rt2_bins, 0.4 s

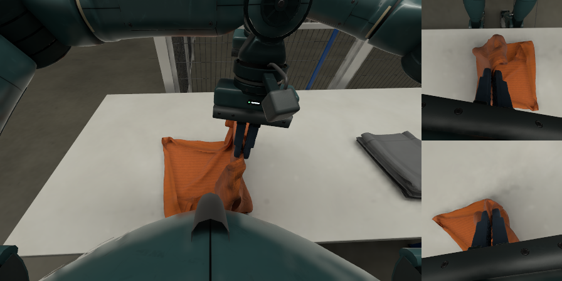R 576 -115 1104, 18 -3 -98, -20 -98 -1, 5. L 297 -59 1104, -17 4 -98, 20 98 1, 5. Base. Head 0 48. Camera 108 0 1342, 67 0 -74, 0 -100 0

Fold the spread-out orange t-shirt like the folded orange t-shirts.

0 128 128 128 128 128 128 251 128 128 128 128 128 128 239 128 120 128 128 128
